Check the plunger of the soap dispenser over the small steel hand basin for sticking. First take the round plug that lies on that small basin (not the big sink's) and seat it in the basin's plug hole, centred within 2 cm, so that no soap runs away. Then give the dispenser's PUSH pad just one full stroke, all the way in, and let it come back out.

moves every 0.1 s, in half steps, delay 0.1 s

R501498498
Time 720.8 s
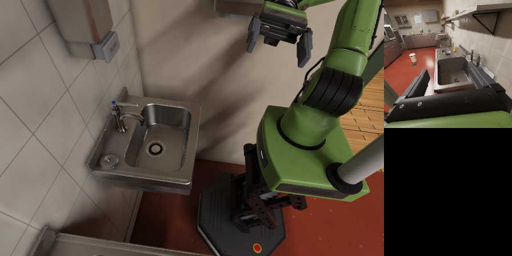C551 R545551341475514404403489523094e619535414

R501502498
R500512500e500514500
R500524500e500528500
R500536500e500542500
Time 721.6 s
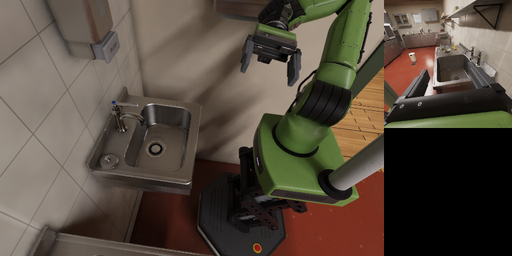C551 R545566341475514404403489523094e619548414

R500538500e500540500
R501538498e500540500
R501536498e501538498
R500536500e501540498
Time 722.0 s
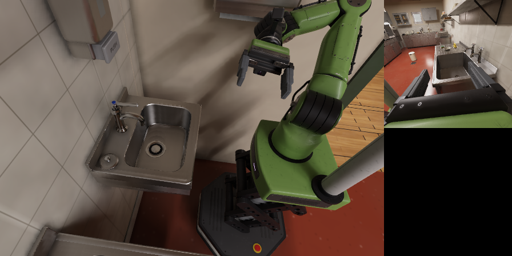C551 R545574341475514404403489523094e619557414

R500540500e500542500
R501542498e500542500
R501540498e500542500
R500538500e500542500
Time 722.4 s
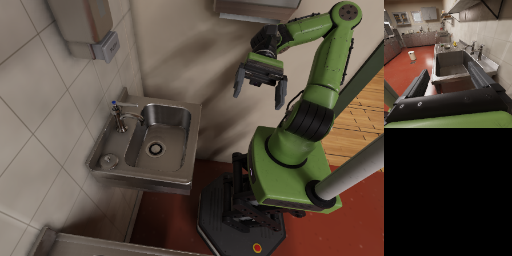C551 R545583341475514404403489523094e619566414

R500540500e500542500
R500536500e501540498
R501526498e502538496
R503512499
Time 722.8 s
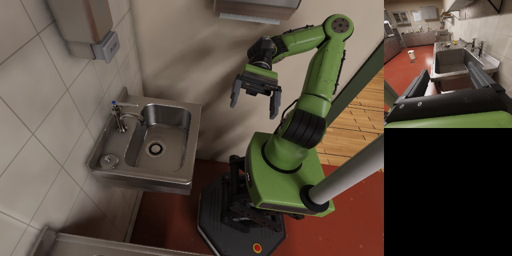C551 R545591341475514404403489523094e619575414

hold
hold
hold
hold
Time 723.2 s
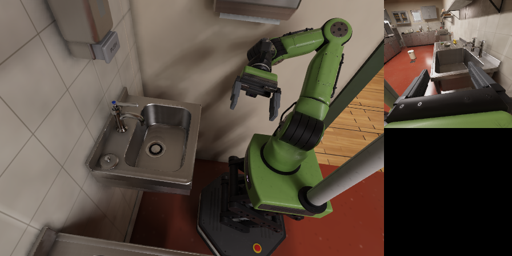C551 R545592341475514404403489523094e619575414

R480508499504506497500
R460518499506512494493
R436530498508518489500
R415540498512522486487
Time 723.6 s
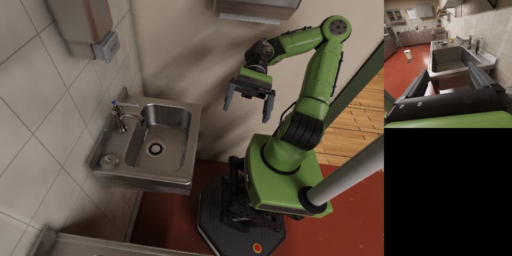C551 R537595341469519407405493530092e614572413

R401546499516526483500
R395548501516530483495
R395548501516532483500
R395550501517532482494
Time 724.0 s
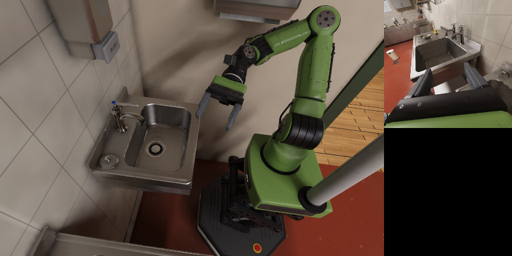C551 R515606340454533418413500548076e598564410

R395550501517532482500
R397548502517532482495
R399548503517532482500
R399548503517532484494
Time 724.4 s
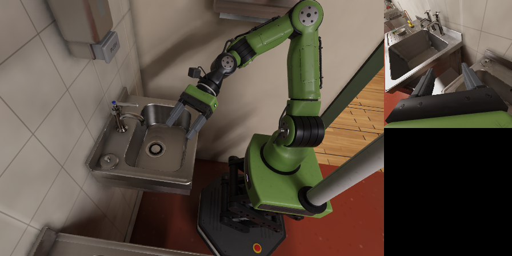C551 R492617341444550434426505567065e579560403

R399546503517532484500
R398546505516532483495
R398546505517532482500
R401546504517532482495e406516439
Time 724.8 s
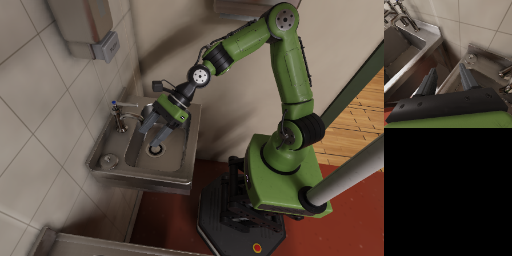C551 R470627341439564454443505582054e559562394

R406544502516530483500e410522434
R414540504515528485497e415534442
R432530505513524489500e429538455
R453522502509518491500e447536467
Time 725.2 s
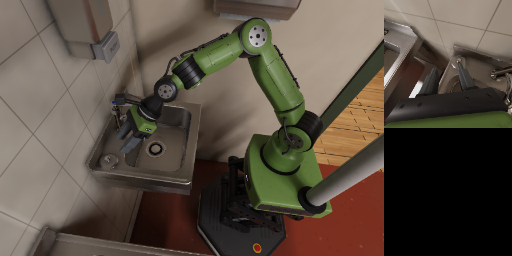C551 R451636342440575473460501592046e541569383

R477510501e469522481
R495502502503504499500e488508493
Re496502498
hold
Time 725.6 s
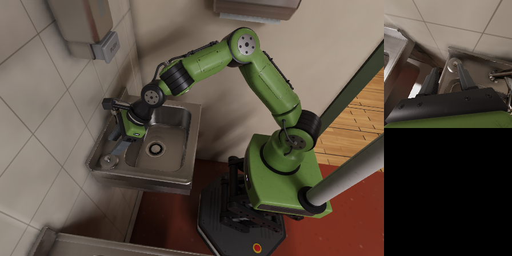C551 R448638342440577477464500593046e537571380

hold
hold
hold
R503496504
hold
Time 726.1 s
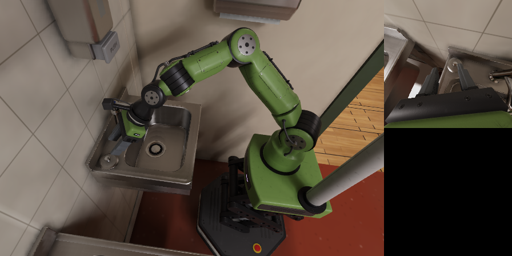C551 R448638342440577477464500593046e538571380

R504496502
hold
hold
R495510502
R485524503
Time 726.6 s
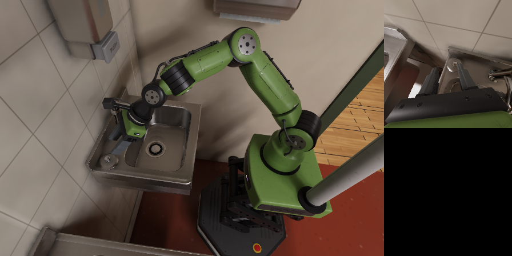C551 R448639342440577477464500593046e537572381

R476536503
R470542505e467548503
R470546505
R470548505
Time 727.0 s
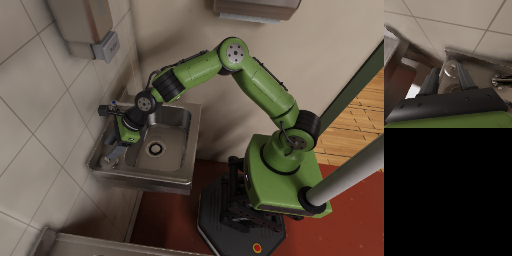C551 R441648343440577477464500593046e531581381

R476542503
R483538502
R488532501
R492528498
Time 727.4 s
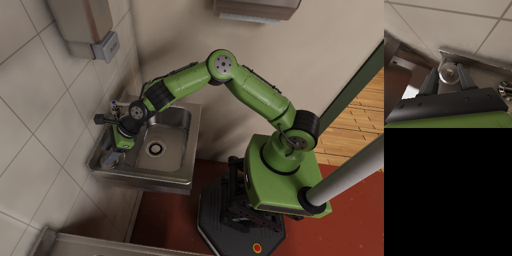C551 R436657343440577477464500593046e526588380

R494524499
R496518500
R500510500
hold
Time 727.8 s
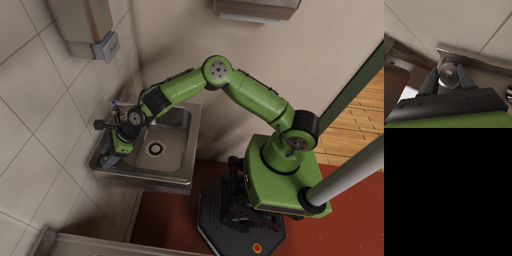C551 R435662343440577477464500593046e524592379

hold
R502496501499500502460
R502496501499500502460
R502498501500500500460
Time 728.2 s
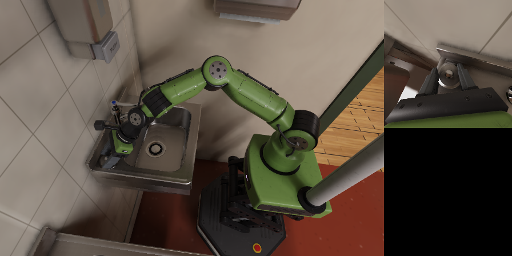C551 R435662343440576477464500593046e524592380

hold
R502498501500500500460
hold
hold
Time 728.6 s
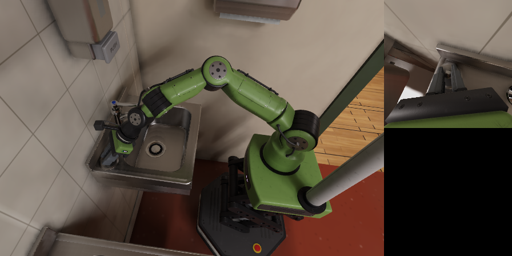C551 R435662343440576477464500593019e524592380

hold
R504494502
R508480502
R516466504
R538464513
R561468526e541454538
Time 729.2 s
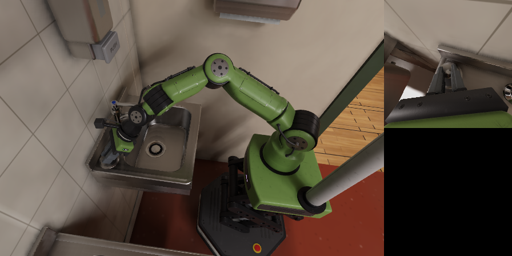C551 R437658344440576477464500593019e528587382

R576480536e552454548
R585492540
R586500543499500497500
R582508546
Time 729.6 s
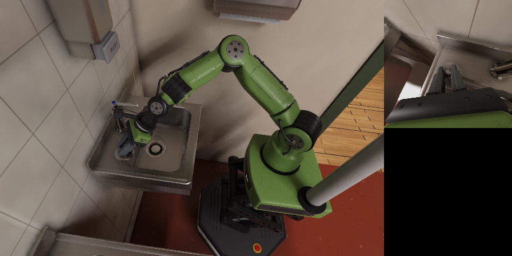C551 R454655351439576478465499594019e540578393

R571526549
R560542554
R542558558498502499500e522530548
R527566555
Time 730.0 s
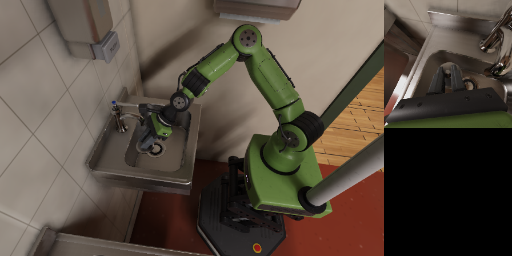C551 R468662362440577478465500594019e548581404

R520568551
R518566551
R515550540
R510534528
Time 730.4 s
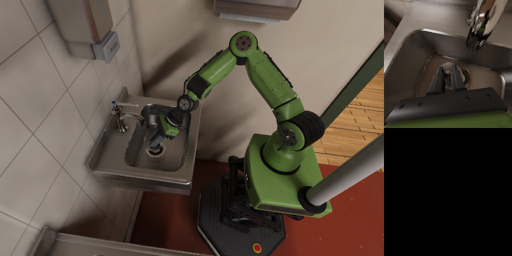C551 R472676374440577478466501594019e550592413

R506516514
R503504504
hold
hold
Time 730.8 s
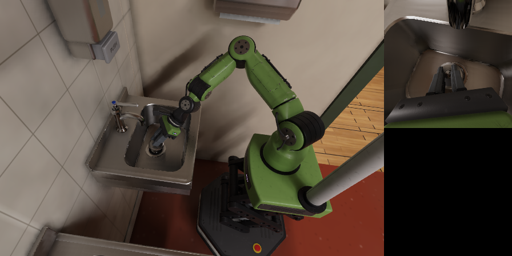C551 R472680376440577478466501594019e551594414

hold
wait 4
R499510502
R497524505502502501500
R494534506
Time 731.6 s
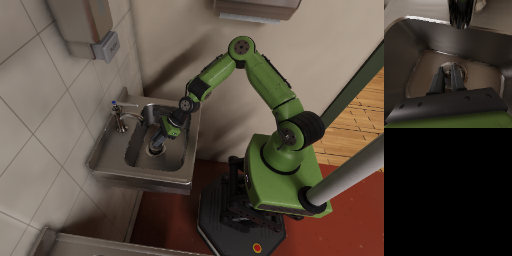C551 R472682376440577478466500594019e550596415

R494538508e485528499
R496536507e488528501
R498528504500500500500
R499522502
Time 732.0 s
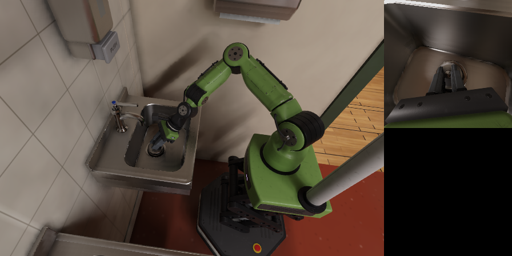C551 R471690378440577479466500594019e548602415

R502516501500500500521
hold
R502500501
hold
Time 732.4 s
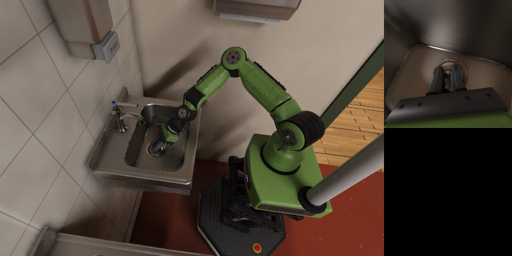C551 R470693378440577479466500594023e547605415

hold
hold
hold
hold
R504478500
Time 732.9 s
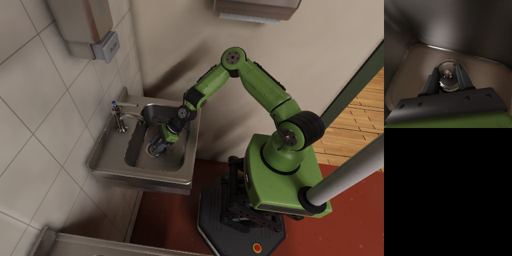C551 R470693378440577479466500594040e547605415

R509458500500500500497
R514436499
R514418499
R513402500500502500500e530416482
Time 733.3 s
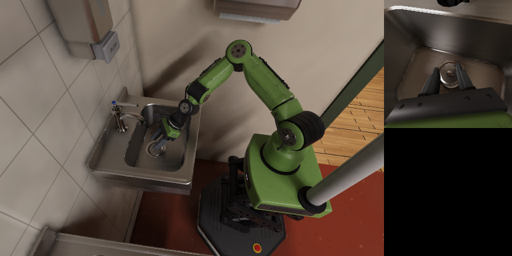C551 R472680378440577479467500594037e552594415

R512394502500502500488e537410477
R514390503499502502500e543416475
R512388502499502502494
R511390501499502502500
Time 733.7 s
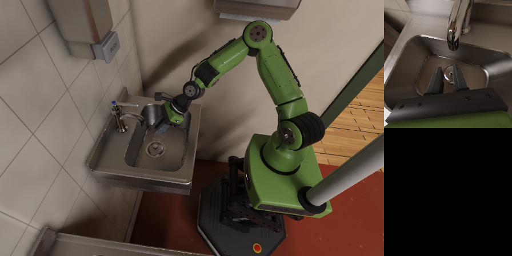C551 R475657379439576480468500595019e561575409

R508390502501504503494
R505390503500506504500
R501388503497506505497e544444460
R496388503497508505500
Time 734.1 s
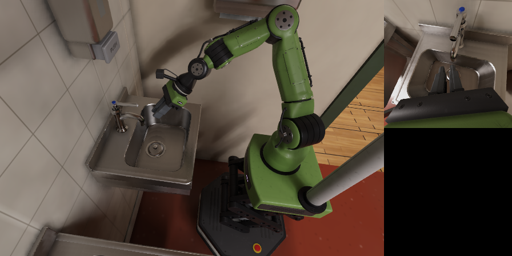C551 R476633379436574482472499596009e571561401

R490388502498510508500
R486388501497512510500
R483390502497512510496
R481390501499512511500
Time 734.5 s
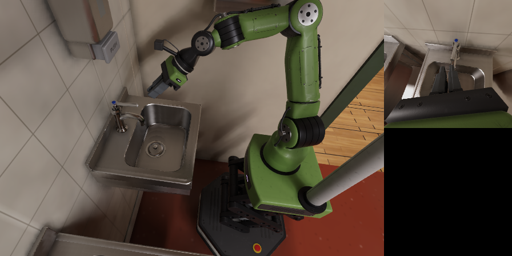C551 R473609380430570486481500598001e577554393

R479390500499514511495
R477396501497512510500e498480461
R477404501498508508500
R481422501500504504500
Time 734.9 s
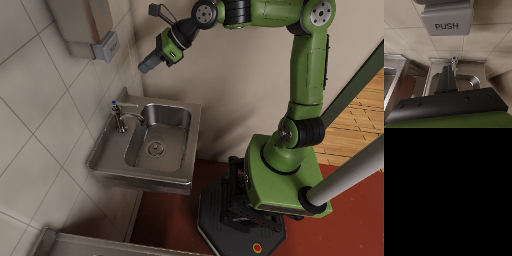C551 R468587380425565492489500599000e577549385

R487446502
R495470502499502502500
R499490502
hold
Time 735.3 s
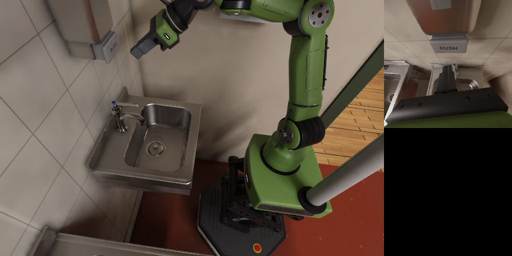C551 R466580380424564492490500600000e575549383

R502498501
R499498502
R483498502
R464498504
R454498505
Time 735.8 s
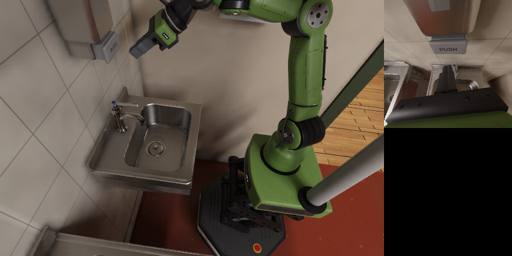C551 R463580381424564492490500600000e570551383

R456500506
R463498505502500501500
R473496504
R480496503
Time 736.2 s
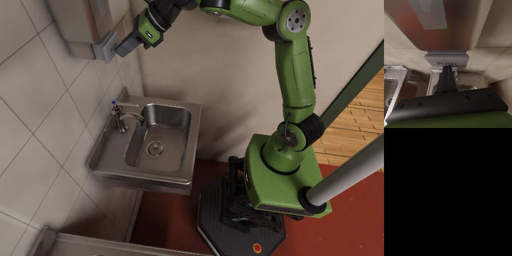C551 R454581382424565492490500599000e560554382

R483496502
R483496502
hold
R503496499
